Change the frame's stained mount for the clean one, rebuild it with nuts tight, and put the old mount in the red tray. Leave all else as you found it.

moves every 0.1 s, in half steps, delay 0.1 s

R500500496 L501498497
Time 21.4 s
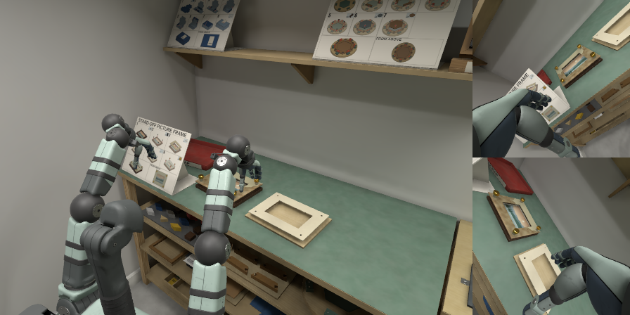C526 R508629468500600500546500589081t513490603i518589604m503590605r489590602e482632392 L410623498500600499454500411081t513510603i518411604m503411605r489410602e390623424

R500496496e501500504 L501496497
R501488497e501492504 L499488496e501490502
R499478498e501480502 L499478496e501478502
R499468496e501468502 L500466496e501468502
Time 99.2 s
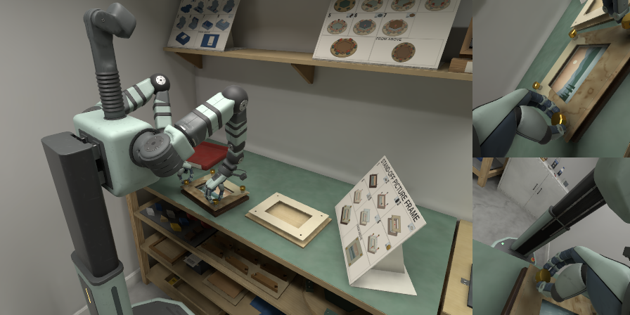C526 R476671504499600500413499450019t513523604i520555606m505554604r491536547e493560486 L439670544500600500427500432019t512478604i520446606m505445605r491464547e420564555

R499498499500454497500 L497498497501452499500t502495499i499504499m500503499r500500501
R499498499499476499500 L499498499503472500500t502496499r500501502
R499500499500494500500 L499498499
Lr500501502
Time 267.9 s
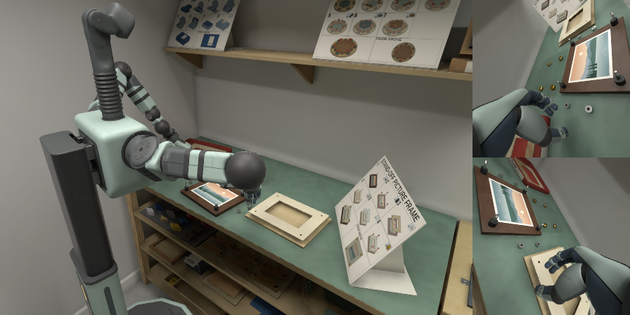C526 R510661484500600499529501596031t512518604i520561606m505561605r492534556e504578398 L432661577500600500401500485032t513483604i520438605m506439605r492467556e369554578

hold
hold
hold
hold
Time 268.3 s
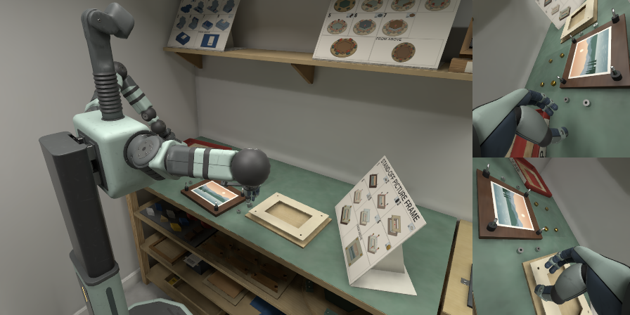C526 R510661485500600500527500596031t512518604i520561606m505561605r492534556e505578399 L431660577500600500401500484032t513483604i520438605m506439605r492467556e367554577

R520502502490508505500t501502500i500498499m500499500
R543506504481518512500t501503500i500497500
R553508508476522513500t501508499i500495499m500497499r500500499
R555508511476522513500t500501500i500499500m500499500r500501500
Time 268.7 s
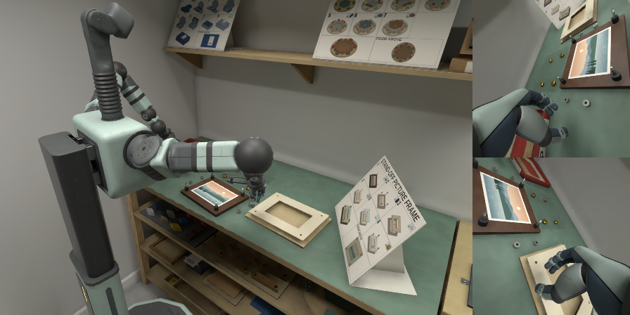C526 R518662485493599488537514592026t513521604i520558605m505560605r492534555e509572410 L431661577500600500401500484032t513483604i520438605m506439605r492467556e367554577

R555508508475524515500i500501500r500501500
R555508506475524515500r500500501
R554508504476522513500t500498500
R554510504475522512500
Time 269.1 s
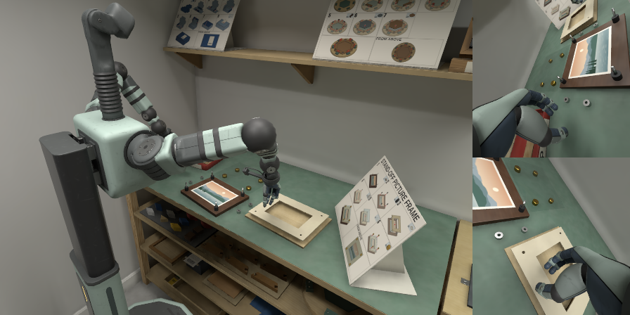C526 R530664487479594473549535580026t513520604i520559605m505560605r492534556e512567427 L431661578500600500401500484032t513483604i520438605m506439605r492467556e367554577

R553510506475522512500
R548508507478520512500
R541506506483516509500
R530504503487514507500
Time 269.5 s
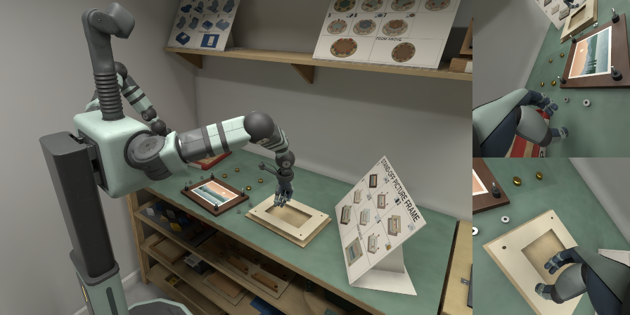C526 R540666488466586462556551565027t513519604i520559605m505560605r492534556e512570444 L431661578500600500401500484032t513483604i520438605m506439605r492467556e367554577

R514502500
R503500497497502500500
hold
hold
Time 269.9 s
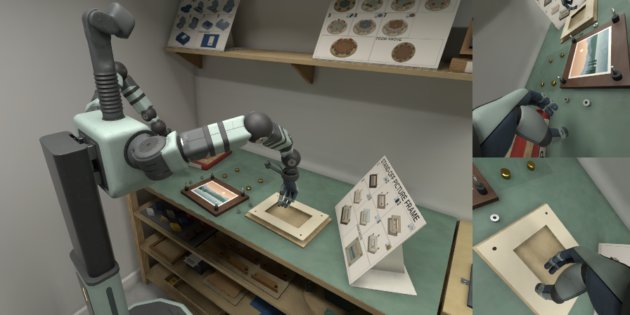C526 R542666488463584460557555561027t513519604i520559605m505560605r492534556e512571447 L430660577500600500401500484032t513483604i520438605m506439605r492467556e367554577

hold
R498516493
R497534489
R495544485
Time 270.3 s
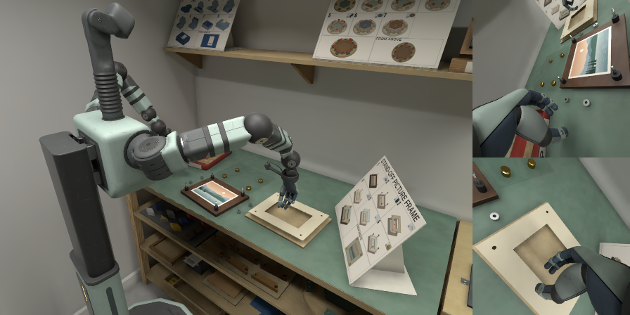C526 R542670487463584460557555561027t513519604i520559605m505560605r492534556e512573447 L430661578500600500401500484032t513483604i520438605m506439605r492467556e367554577

R495544485
R495542487
R497538492
R497528494
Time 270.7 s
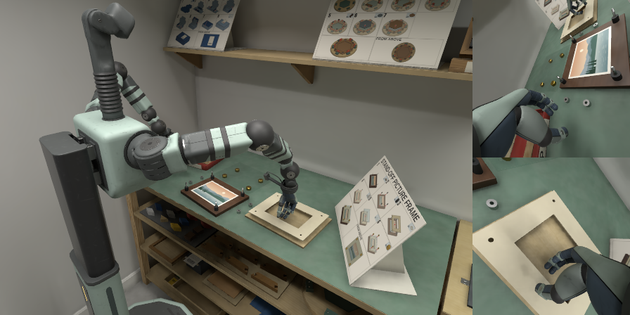C526 R542680484463584460557555561027t513519604i520559605m505560605r492534556e513578448 L431661577500600500401500484032t513483604i520438605m506439605r492467556e367554577

R499518499
R497508500
hold
hold
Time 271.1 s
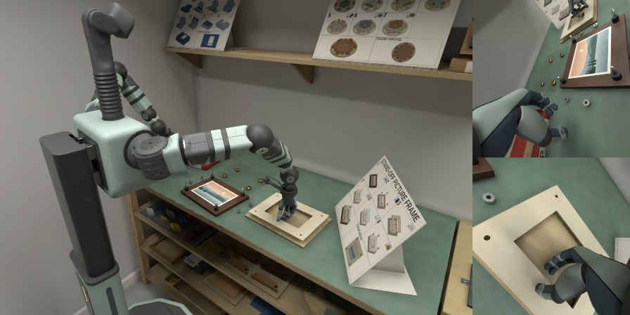C526 R542682485463584460558554561025t513519604i519557605m505558605r492534556e513580448 L430661578500600500401500484032t513483604i520438605m506439605r492467556e367554577

R497504497i501503501
Rm501502501
Rm501503501
Ri501505500
Rm501504501
Rt500501500i501501501m500501501
R494500497t500502500i500501501r500500499
R493498496t500507499i500498500m500498500r500500498
R490498490497500503500t501512497i499495499m500495498r500500497
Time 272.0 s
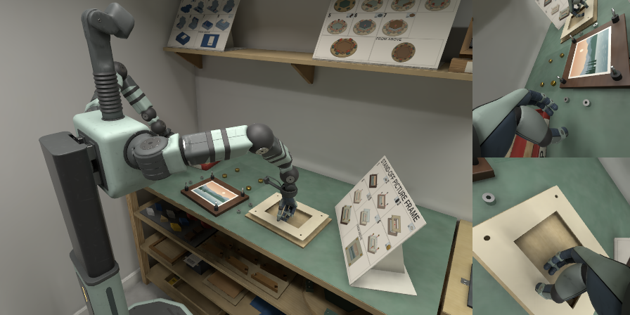C526 R541682485463584460557554561020t513524604i520556605m505556605r492534555e513580448 L431661578500600500401500484032t513483604i520438605m506439605r492467556e367554577

R490498488495500506500t501514497i499494499m500493498
R488498486495500506500t500496501i500501501m500501501r500500501
R487498488496500504500t499491502i501504501r500500502
R487500488t499489503m500504502
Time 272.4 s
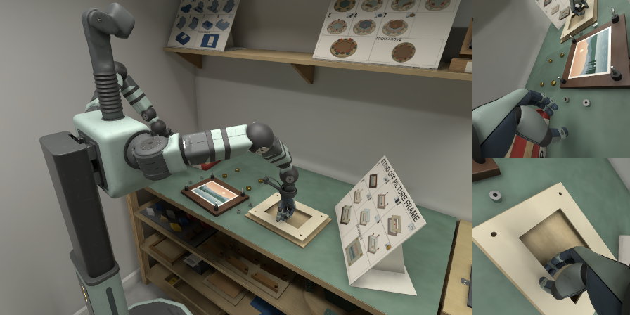C526 R539681482460581457556558559017t513525604i520555605m505555605r492534554e513579448 L430661578500600500401500484032t513483604i520438605m506439605r492467556e367554577

R490500490t499495501m500502500
Rt500499500
Rt500502500
hold
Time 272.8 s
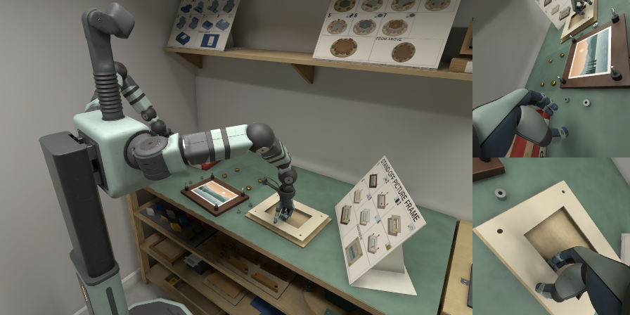C526 R538681481460581457556558559022t512522605i520556605m505556605r492534555e513579447 L430661578500600500401500484032t513483604i520438605m506439605r492467556e367554577

Rt500501500
Rm500502501
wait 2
R498498496496500504500
R498496496493500507500
R497494497489500509500
R497492497488500510500
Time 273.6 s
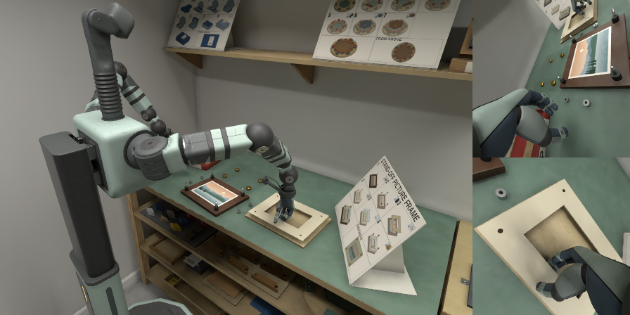C526 R538681481457578455554562557022t512522605i520557605m505557606r492534555e513579450 L431661578500600500401500484032t513483604i520438605m506439605r492467556e367554577

R499492499489500512500
R499492501489500512500m500499500
hold
R499498499497500503500
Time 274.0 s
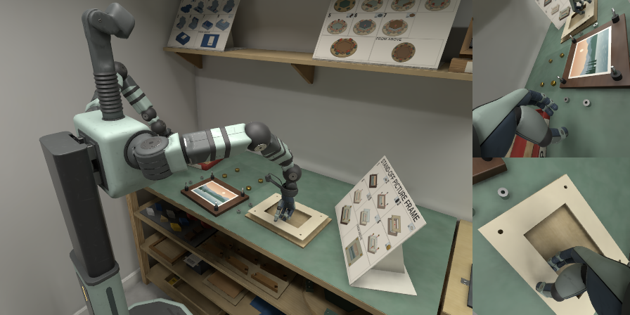C526 R538679481451570448548572551022t512522605i520557605m505557606r492534555e511582457 L431661578500600500401500484032t513483604i520438605m506439605r492467556e367554577

hold
R497498497
Ri499499500
hold
hold
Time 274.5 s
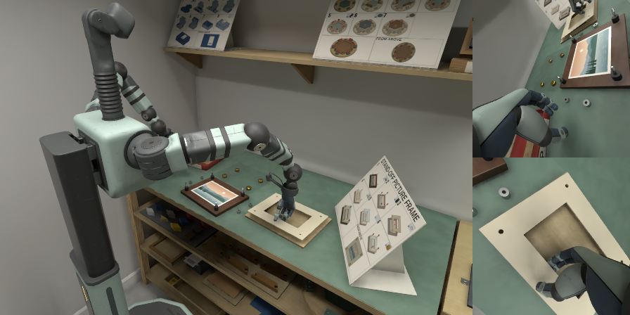C526 R538679481450569448547572551022t512522605i519557606m505557606r492534555e511582457 L431661578500600500401500484032t513483604i520438605m506439605r492467556e367554577

Rt500504500m500496500
R500500500t500504499i500498499m500498499
R500502500t501508498i500496499m500496498r500500499
R500502500t501511497i500494499m500496498r500500497
R500502500t501511496i500494498m500495498
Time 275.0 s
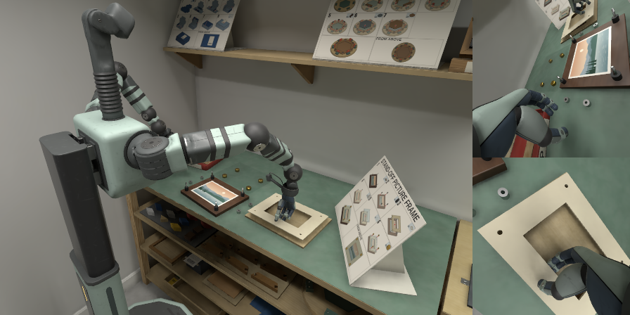C526 R538680481450569448548572551010t513530603i519553605m505552604r492534554e511582458 L431661578500600500401500484032t513483604i520438605m506439605r492467556e367554577

R500502500t501509497i500495499m500495499
Ri500495499r500500498
Rr500500498
Rm499496499r500500498
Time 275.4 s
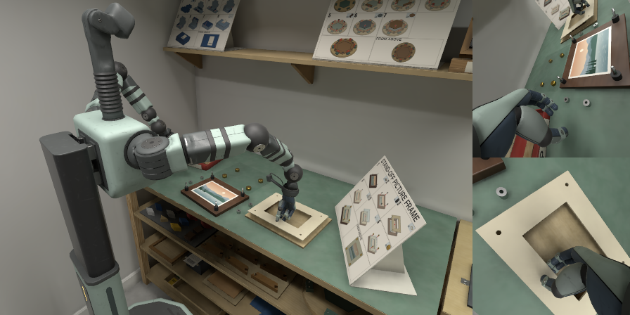C526 R538680481450569448547572551003t514534602i520550604m505550604r492534551e511583458 L431661578500600500401500484032t513483604i520438605m506439605r492467556e367554577

Rt500506498i499496499m499496498r500500498
Rr500501498
Rt500505499r500501498
Rt501504499m500497499r500501498
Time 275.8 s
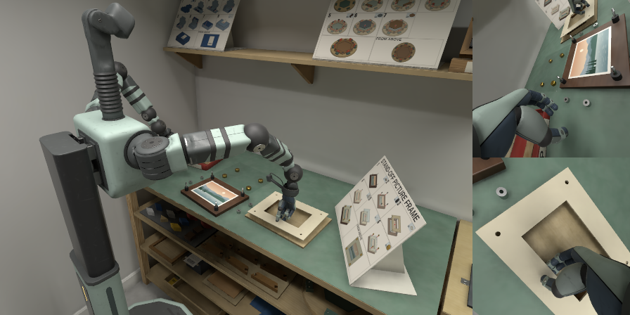C526 R538680481450569448547572551002t513534602i519549604m505549603r492535549e511583458 L431661578500600500401500484032t513483604i520438605m506439605r492467556e367554577

Rt501503500i500498500m500498500
Rt500501500m500499500r500501499
Rt500499500i500499500
R499498499t500498501i500499500m501500500r500500501
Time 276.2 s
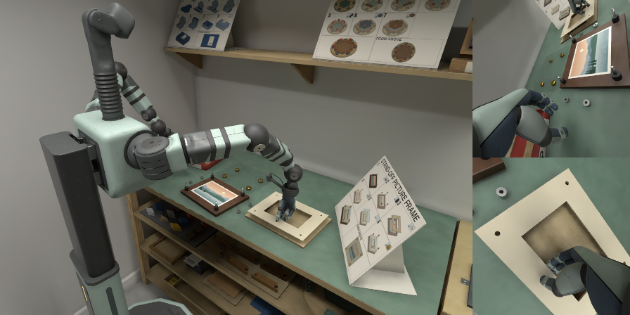C526 R538680481450569448547572551005t513532603i520550605m505550604r492536547e511583458 L431661578500600500401500484032t513483604i520438605m506439605r492467556e367554577

R499492499t500498501i500501500r500499502
R499486499t500498501m500501500r500499503
R497478497501500499500t500498501r500499503
R497472497503500497500t500498500r500499503e504484484
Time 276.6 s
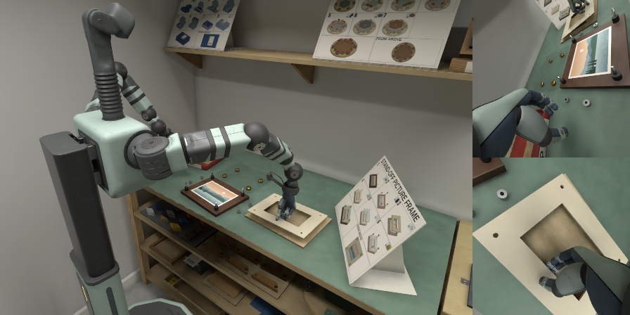C526 R538677481451570448548571551008t513531604i520552605m505551605r492534551e511581458 L431661578500600500401500484032t513483604i520438605m506439605r492467556e367554577

R497466497505500494500t500498500
R496462496505500494500r500500502
R497458497505500494500
R497458497505500494500t501502500i500498500m500499500
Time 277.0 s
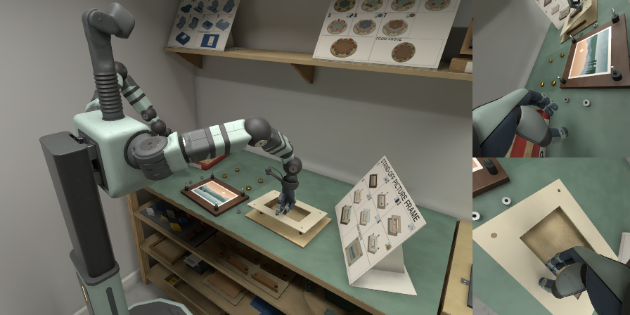C526 R538670481454574451550568554009t513530604i520552605m505551605r492534553e512574452 L431661577500600500401500484032t513483604i520438605m506439605r492467556e367554577

R497462497504500496500t501504499i499497499m500498499r500500499
R497466497t501505499i499496499m500497499r500500498
R499478499t501502500i499497499m500498499
Rt501500500r500501498
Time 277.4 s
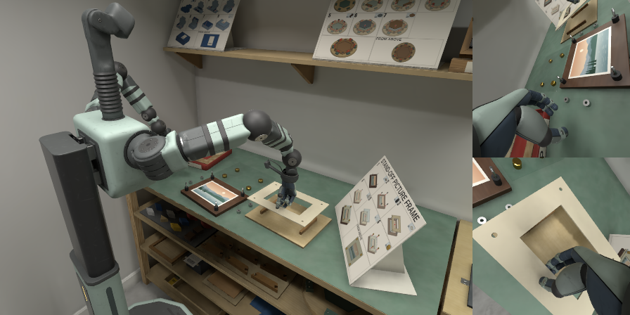C526 R538664481455575452552566555007t513531604i519552605m505551605r492534551e511569448 L430661577500600500401500484032t513483604i520438605m506439605r492467556e367554577

Rt500499500i500499500r500501500
Rm500499500r500500501
Rt500499500m501500500
Rr500499501
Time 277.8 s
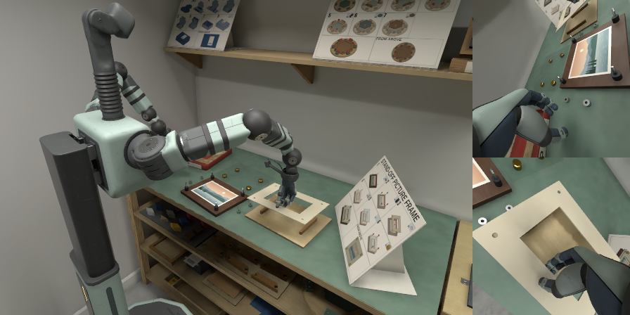C526 R538664481455575452552566555009t513530604i520552606m505551605r492535551e511569449 L431661578500600500401500484032t513483604i520438605m506439605r492467556e367554577

Rr500500501
R499498499501500499500m499500500r500500501
Rr500500501
Rt500499501r500500501
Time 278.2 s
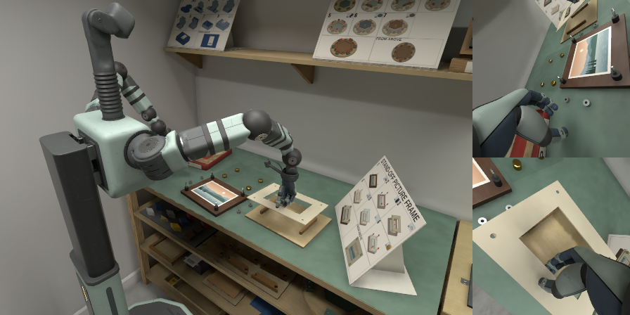C526 R538664481455576452552565555010t513529604i520552606m505552605r492534553e511569448 L431661578500600500401500484032t513483604i520438605m506439605r492467556e367554577

R494498500
R479498513i500499499r500500501
R460496528500502500500
R445494541
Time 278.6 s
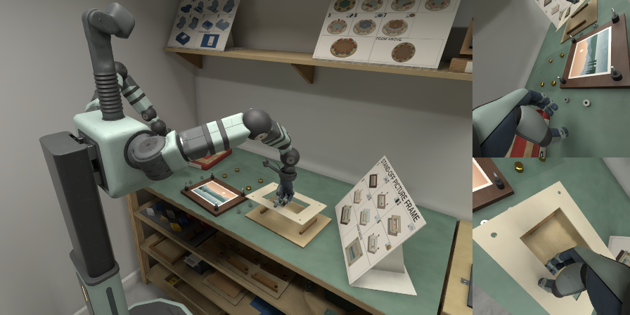C526 R534663484455576452552566555010t513529604i520552605m505552605r492534554e511568449 L431661577500600500401500484032t513483604i520438605m506439605r492467556e367554577

R438494548500502500500i500499500
R435496551500504500500
R432498551
R432498551e492506531
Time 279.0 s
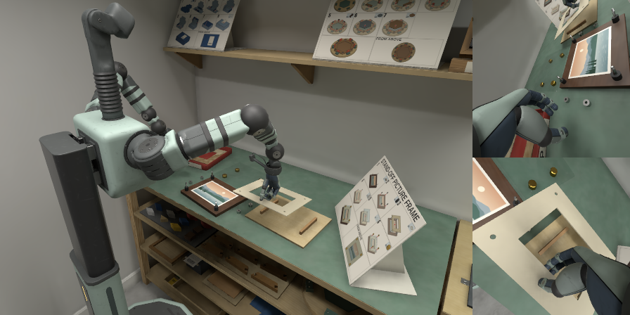C526 R520663495454575453553566553011t513529604i520553606m505552605r492534554e509567455 L430661578500600500401500484032t513483604i520438605m506439605r492467556e367554577

R434498550503502500500
R434498550501504501500
R434498550500504500500
R434498550500504500500
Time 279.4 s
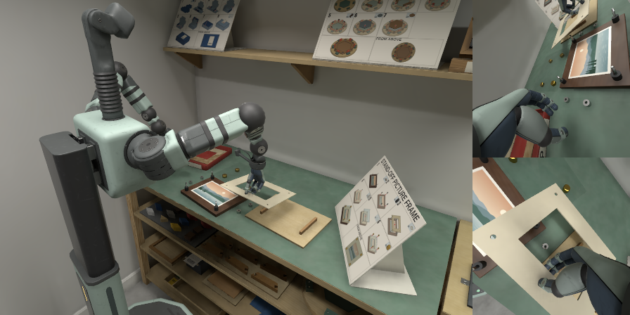C526 R506663507453575454554566553011t513529604i520553606m505552605r492534554e506568462 L431661578500600500401500484032t513483604i520438605m506439605r492467556e367554577

R434498550
R434498550500502500500
R434498550500502500500
R435498549503504500500
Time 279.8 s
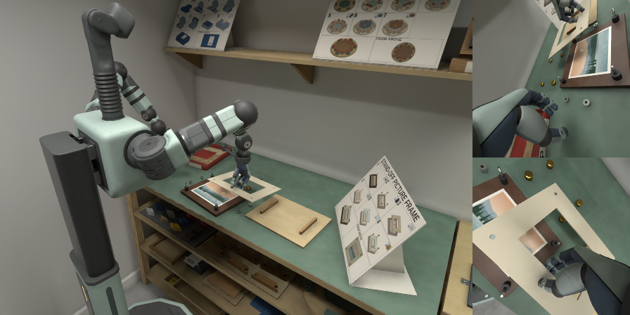C526 R492663519452575455555566551011t513529604i520553606m505552605r492534554e501568472 L430661578500600500401500484032t513483604i520438605m506439605r492467556e367554577

R435498549503504500500
R438498546
R440498543500502500500
R447498538e470516540
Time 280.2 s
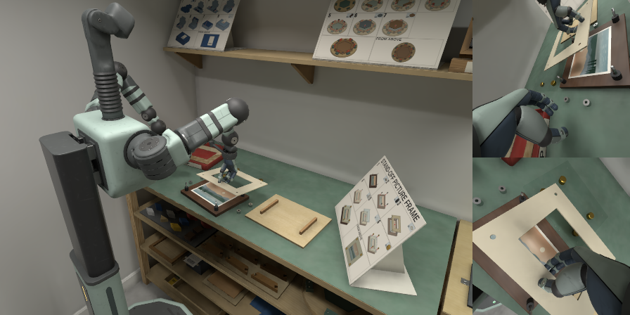C526 R478663529451576456556565550011t513529604i520553606m505552605r492534554e494569482 L430661578500600500401500484032t513483604i520438605m506439605r492467556e367554577

R457498531500502500500
R465498525
R471498519
R483498509503502500500
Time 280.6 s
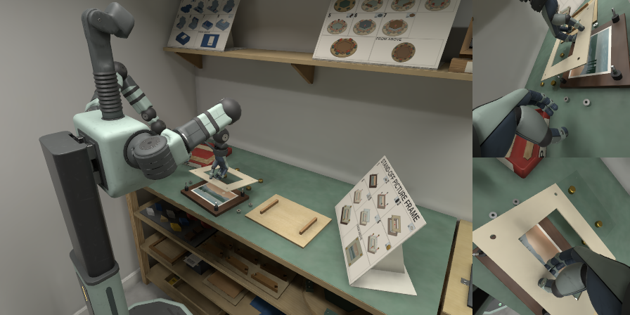C526 R470662536451575456557566550011t513529604i520553606m505552605r492534554e489571488 L430661578500600500401500484032t513483604i520438605m506439605r492467556e367553577

hold
hold
R501498496500500500500
R500498497
